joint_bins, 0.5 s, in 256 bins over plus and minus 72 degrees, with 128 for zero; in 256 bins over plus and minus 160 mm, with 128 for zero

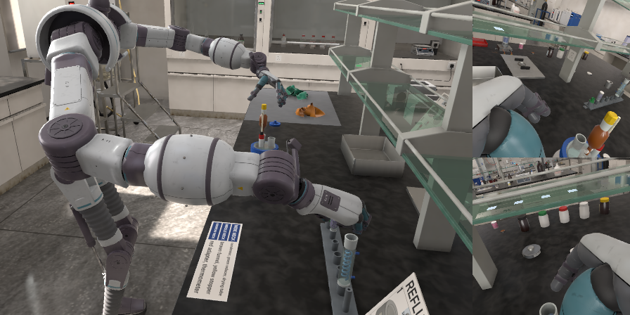R joints 29 69 -10 70 95 -42 23, 714 -736 1034, 38 54 -75, 82 -57 0, 38, tips 21 18 154, 21 98 155, 8 54 93. L joints 91 58 -92 86 144 -49 -16, 701 208 1085, -40 -65 -65, -85 53 -1, 119, tips 21 14 152, 30 -130 154, 6 -130 154. Torso joints 548. Base. Camera 364 -1474 1512, 11 92 -39, 99 -11 3

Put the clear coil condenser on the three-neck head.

135 124 129 117 130 122 117 82 128 128 128 128 128 128 128 128 128 128 128 128 128 128 128 128 255 128 128 128 128 128 128 128 128 128 128 128 128 128
